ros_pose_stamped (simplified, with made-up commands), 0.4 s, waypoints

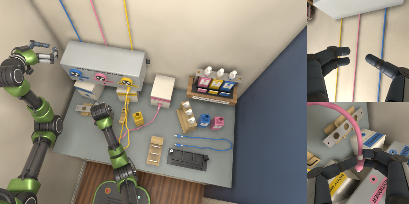R 623 157 1005, 43 58 -69, 16 71 69, 6, tips 0 -9 123, 12 12 132, -12 16 132. L 706 280 1440, 77 -42 -47, 48 88 0, 29, tips 0 23 129, 12 -22 130, -12 -23 130. Base. Camera 251 -248 2173, 37 8 -93, 19 -98 -1
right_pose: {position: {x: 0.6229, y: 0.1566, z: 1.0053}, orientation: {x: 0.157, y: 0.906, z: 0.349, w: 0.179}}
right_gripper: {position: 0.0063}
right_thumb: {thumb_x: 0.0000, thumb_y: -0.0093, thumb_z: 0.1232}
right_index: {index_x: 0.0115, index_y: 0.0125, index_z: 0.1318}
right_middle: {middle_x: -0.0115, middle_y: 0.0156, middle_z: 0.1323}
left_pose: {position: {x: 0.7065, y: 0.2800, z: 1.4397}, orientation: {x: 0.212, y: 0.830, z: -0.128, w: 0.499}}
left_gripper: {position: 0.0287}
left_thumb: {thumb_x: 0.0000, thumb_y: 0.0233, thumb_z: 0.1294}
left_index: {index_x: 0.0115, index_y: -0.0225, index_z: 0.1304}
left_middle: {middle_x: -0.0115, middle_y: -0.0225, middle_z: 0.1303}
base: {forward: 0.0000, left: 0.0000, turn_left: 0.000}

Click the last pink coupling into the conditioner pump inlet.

right_pose: {position: {x: 0.6899, y: 0.1646, z: 1.0237}, orientation: {x: 0.008, y: 0.945, z: 0.287, w: 0.156}}
right_gripper: {position: 0.0000}
right_thumb: {thumb_x: 0.0000, thumb_y: 0.0097, thumb_z: 0.1096}
right_index: {index_x: 0.0115, index_y: -0.0085, index_z: 0.1172}
right_middle: {middle_x: -0.0115, middle_y: -0.0079, middle_z: 0.1166}
left_pose: {position: {x: 0.7063, y: 0.2799, z: 1.4399}, orientation: {x: 0.213, y: 0.830, z: -0.128, w: 0.499}}
left_gripper: {position: 0.0286}
left_thumb: {thumb_x: 0.0000, thumb_y: 0.0236, thumb_z: 0.1293}
left_index: {index_x: 0.0115, index_y: -0.0227, index_z: 0.1303}
left_middle: {middle_x: -0.0115, middle_y: -0.0224, middle_z: 0.1304}
base: {forward: 0.0001, left: 0.0001, turn_left: 0.000}
